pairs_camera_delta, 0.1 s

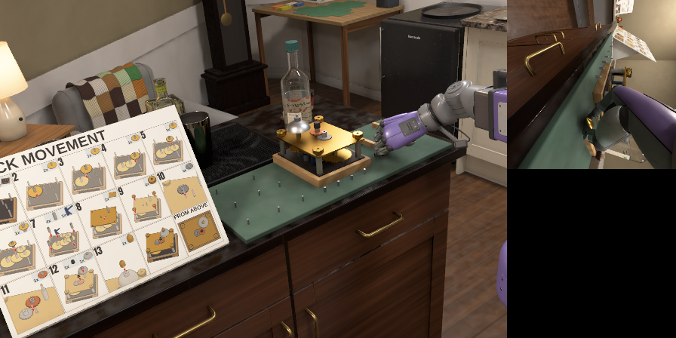R 322 -43 1282, -23 32 92, -90 29 -33, 0, tips 14 36 122, 16 63 122, 7 33 79, -8 30 71, -17 31 63. Base. Camera 599, -12 -89 -45

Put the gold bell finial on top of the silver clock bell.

position x=+0 y=-1 z=+0 thumb thumb_x=+1 thumb_y=+4 thumb_z=-2 index index_x=+0 index_y=-5 index_z=-1 middle middle_x=+0 middle_y=+0 middle_z=+0 ring ring_x=+0 ring_y=+0 ring_z=-1 little little_x=+0 little_y=+0 little_z=+1
